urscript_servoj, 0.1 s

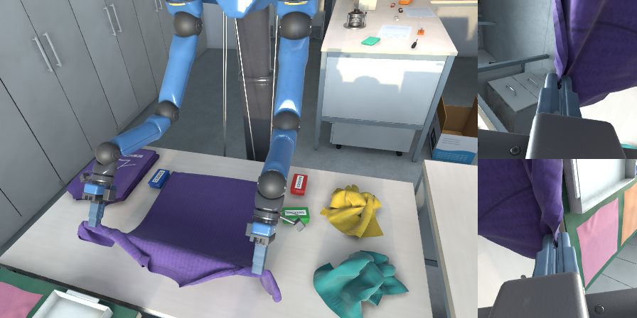R joints 6 38 65 5 -58 -96, 805 -273 974, 70 0 -71, 71 0 70, 3. L joints 5 41 59 5 -56 -96, 819 266 974, 70 -1 -71, -71 0 -70, 2. Torso joints 697. Base. Camera 1247 421 1713, -72 -30 -63, -32 95 -8
servoj([0.1011, 0.6635, 1.1335, 0.0841, -1.0206, -1.6842]) # right
rq_move(246) # right
servoj([0.0895, 0.7164, 1.0379, 0.0842, -0.9818, -1.6803]) # left
rq_move(248) # left
set_torso([0.697])
set_base([0.000, 0.000, 0.0000])

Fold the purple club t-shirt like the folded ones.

servoj([0.1099, 0.6503, 1.1692, 0.0928, -1.0235, -1.6933]) # right
rq_move(252) # right
servoj([0.0950, 0.7104, 1.0615, 0.0831, -0.9784, -1.6888]) # left
rq_move(255) # left
